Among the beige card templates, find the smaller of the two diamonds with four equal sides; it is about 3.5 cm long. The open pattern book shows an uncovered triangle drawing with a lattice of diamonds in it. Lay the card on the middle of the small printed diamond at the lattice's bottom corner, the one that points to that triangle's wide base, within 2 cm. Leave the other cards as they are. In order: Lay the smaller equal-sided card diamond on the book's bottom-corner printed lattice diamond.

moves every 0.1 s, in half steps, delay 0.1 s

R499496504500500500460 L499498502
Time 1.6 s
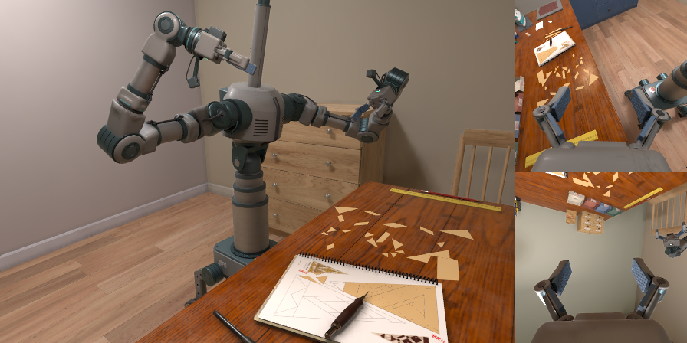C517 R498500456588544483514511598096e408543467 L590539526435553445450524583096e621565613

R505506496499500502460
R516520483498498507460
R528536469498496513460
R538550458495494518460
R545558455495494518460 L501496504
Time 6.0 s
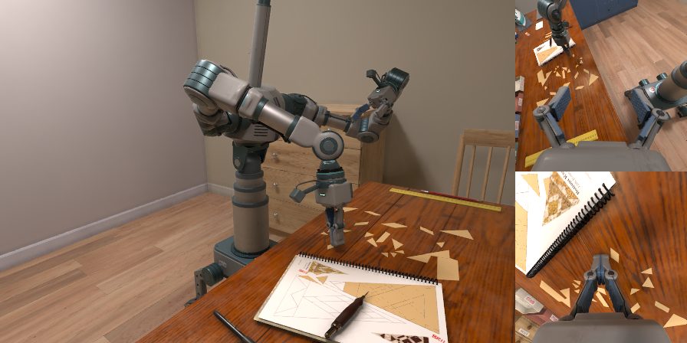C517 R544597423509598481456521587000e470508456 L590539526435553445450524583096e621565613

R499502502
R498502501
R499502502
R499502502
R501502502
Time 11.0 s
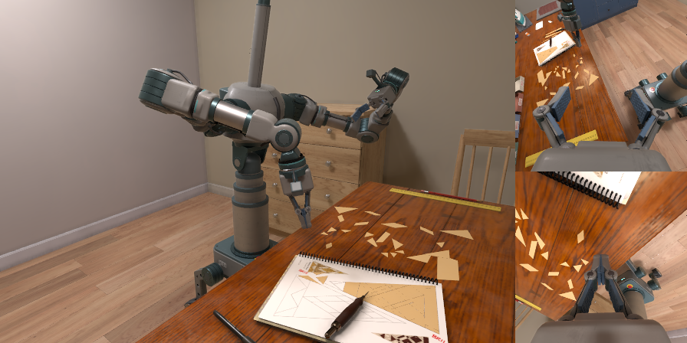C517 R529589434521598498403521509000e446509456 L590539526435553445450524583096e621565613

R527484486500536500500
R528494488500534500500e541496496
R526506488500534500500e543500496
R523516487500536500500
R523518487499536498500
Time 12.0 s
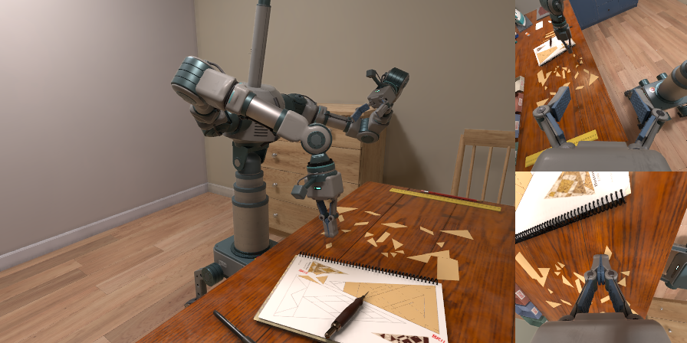C517 R542594426514598487430520569000e466505456 L590539526435553445450524583096e621565613

R505508496500528500500
R503506495500524500500e513514496
R501502498500518500500
R498500501500512500500e505516494
hold
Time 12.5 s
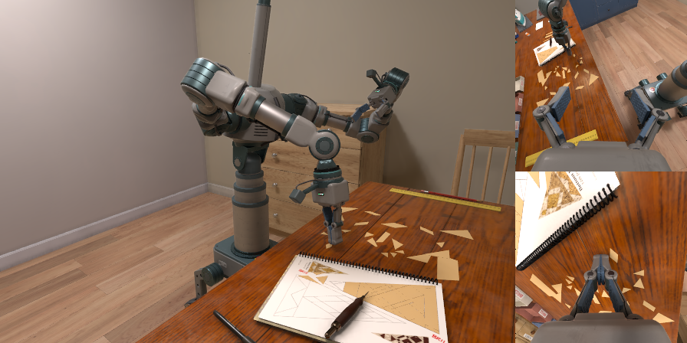C517 R544596424511598484448519583000e469507456 L590539526435553445450524583096e621565613

R498496501
hold
hold
R499502502
R499508502499502498500
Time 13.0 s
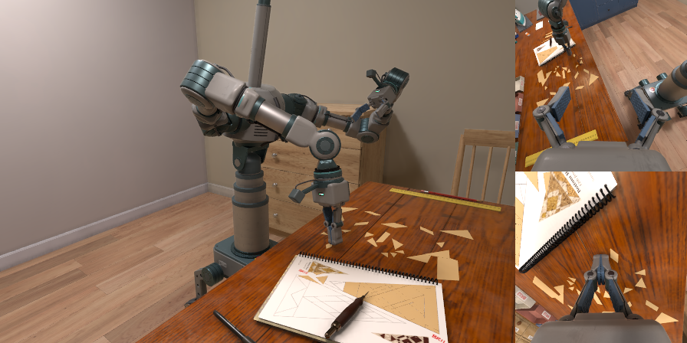C517 R544596424511598484449519584000e469508456 L590539526435553445450524583096e621565613

R499510502
R499508502500500500500
R499506502
R501504502
R501504502
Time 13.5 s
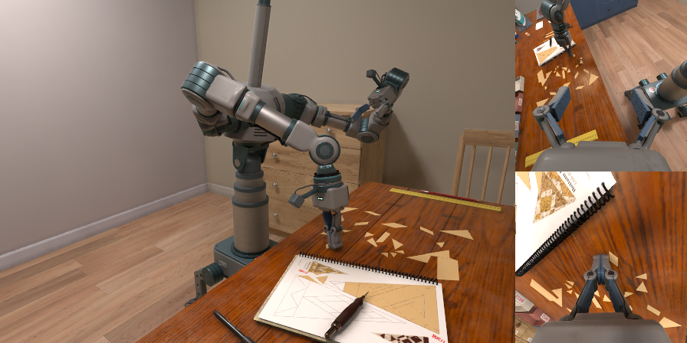C517 R544600424511598484449519584000e469509455 L590539526435553445450524583096e621565613

R499502502
hold
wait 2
R499504504
R500504506
R501506510
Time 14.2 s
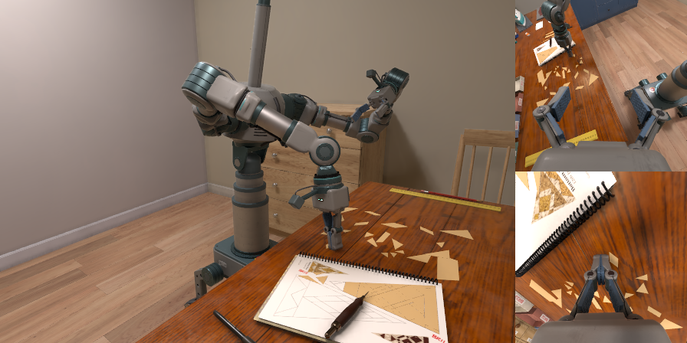C517 R544600424511598483450520584000e470509455 L590539526435553445450524583096e621565613

R499506511
R497506511
R495506512502496499500
R496506514502494501500
R494506514502492501500
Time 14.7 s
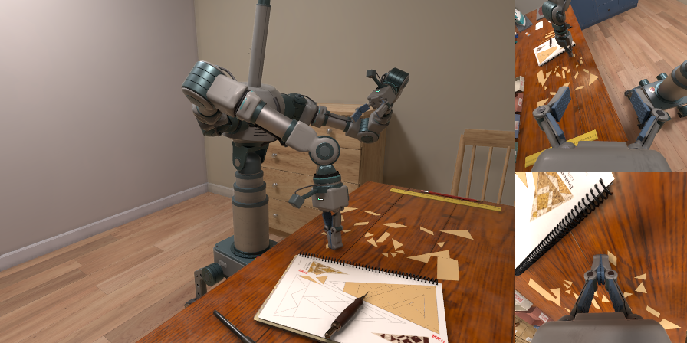C517 R544600425511598483448520583000e469508455 L590539526435553445450524583096e621565613

R494506514502490499500
R491506513502488499500
R490508515502486501500
R490508515501484502500
R488508516502484501500
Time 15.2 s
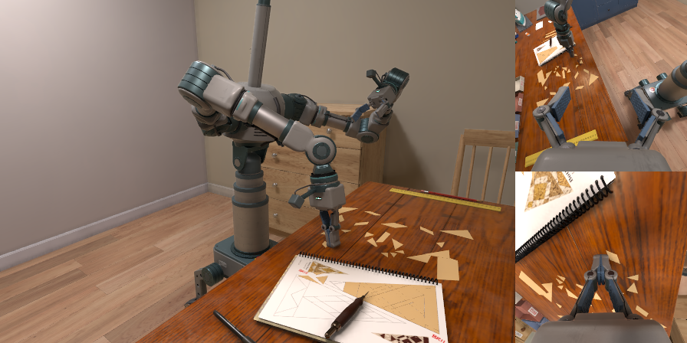C517 R543600427513598484439521576000e466508455 L590539526435553445450524583096e621565613

R488508516502484501500
R488508516502486501500
R487508514502490501500
R491508511502494501500
R492508509502496501500
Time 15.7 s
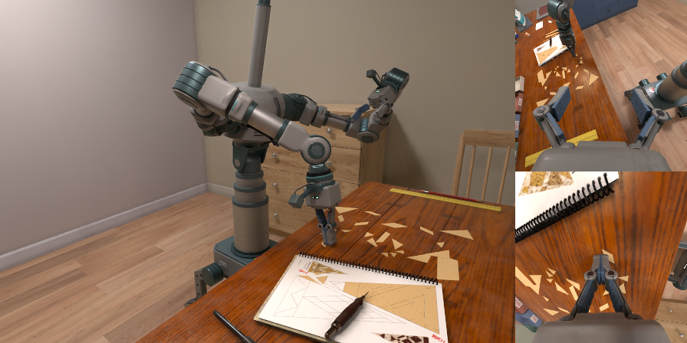C517 R541600430515598486430521568000e464508455 L590539526435553445450524583096e621565613

R493508506
hold
hold
hold
R492508507501496502500
R490508509501494502500
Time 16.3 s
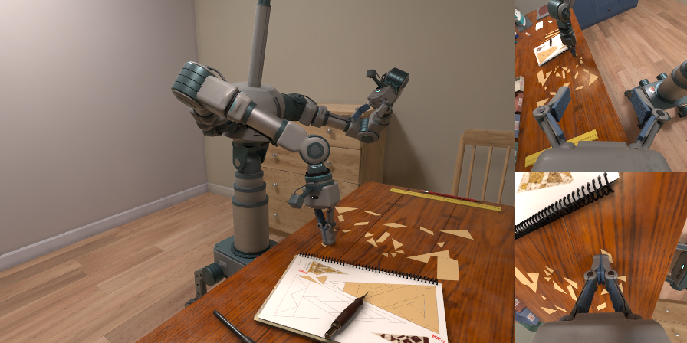C517 R541600430516598486428521566000e463508455 L590539526435553445450524583096e621565613

R488508510502492501500
R488508510503492503500
R488508510503492503500
R488508510502490501500
R486508510502490501500
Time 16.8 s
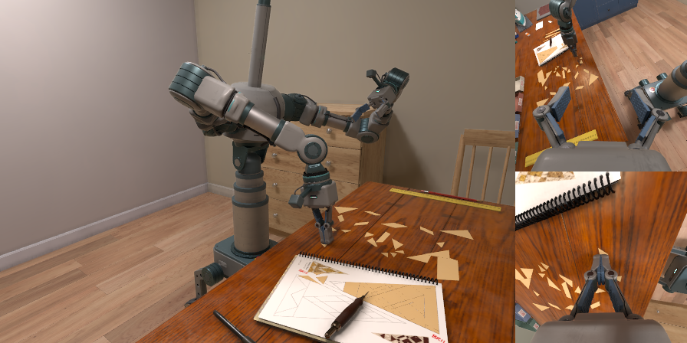C517 R540600431517598488423521560000e461509455 L590539526435553445450524583096e621565613

R486508510501492502500
R488508508501492502500
R490508507
hold
R491508505
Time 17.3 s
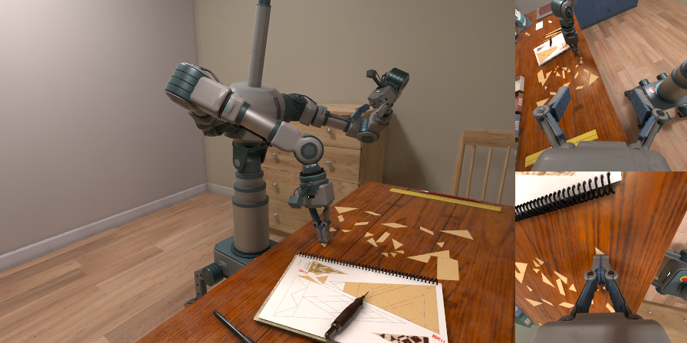C517 R539600432517598488420521556000e459509455 L590539526435553445450524583096e621565613

hold
hold
hold
R493498504
R493488504503498503500
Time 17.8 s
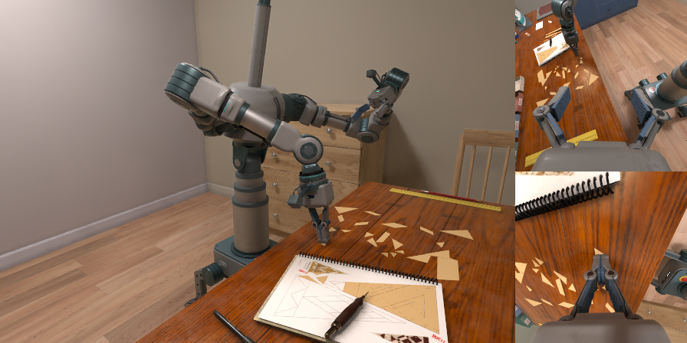C517 R538600433517598489419520556000e459509455 L590539526435553445450524583096e621565613

R500484500501494504500
R506486498502490506500
R510492497505484509500
R513494494505480511500
R513496494503478512500
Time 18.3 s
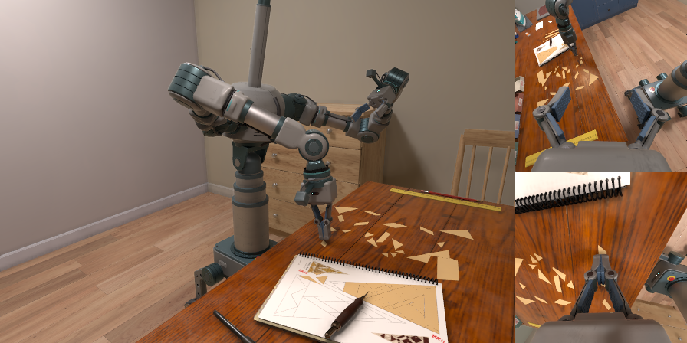C517 R540598432511599494412513546000e463509455 L590539526435553445450524583096e621565613

R513496496503478510500
R512498497503482510500
R510498497502484508500
R506500498502488506500
R502500499501492504500
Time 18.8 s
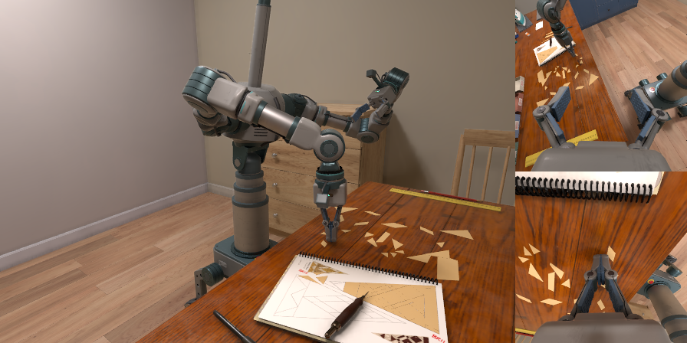C517 R543598430504600498405504531000e470511455 L590539526435553445450524583096e621565613

hold
hold
hold
R499498496501514502500
R499500490501530502500
R499502488501536502500
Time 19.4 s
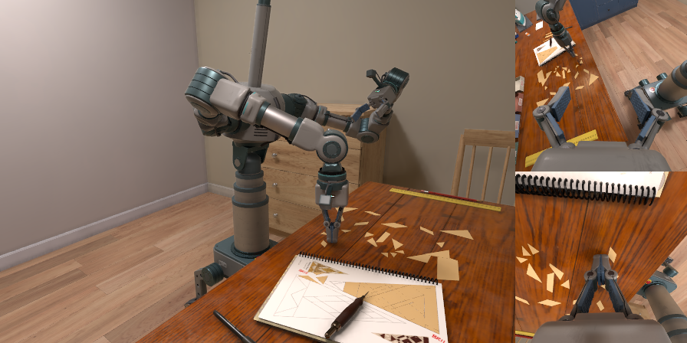C517 R543598429502600498407502536000e472511455 L590539526435553445450524583096e621565613

R497504490501532502500
R496504495500520500500
R498504499
R499504502
R499504502
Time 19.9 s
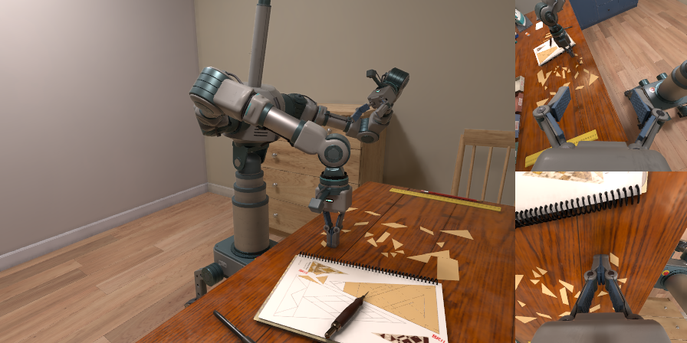C517 R543600427501600498416502554000e474512455 L590539526435553445450524583096e621565613

hold
R501506502
hold
hold
R499506504
R497506505
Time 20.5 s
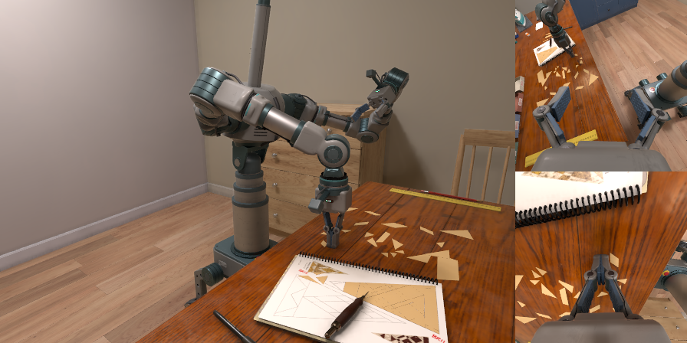C517 R543600427501600498416502554000e474512455 L590539526435553445450524583096e621565613

R496506507
R494506508
R493506510502498499500
R490506509502496501500
R490506509501496502500
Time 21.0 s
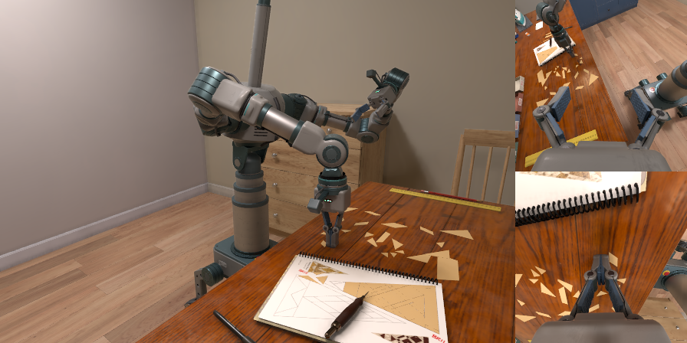C517 R543600428502600499415502553000e473512455 L590539526435553445450524583096e621565613

R490508509501494502500
R488508510501492502500
R486508510501490502500
R484508511501490502500
R484508511501490502500
